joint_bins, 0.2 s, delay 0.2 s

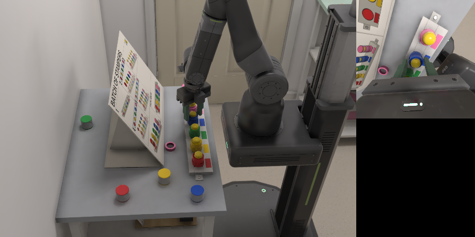R joints 1 32 135 1 14 -122, 278 -67 56, 0 0 -100, -86 -51 0, 45. Torso joints 469. Base. Camera 385 1047 1013, -4 -75 -66, -100 5 0

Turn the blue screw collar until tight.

128 128 128 127 128 76 104 128 128 128 128
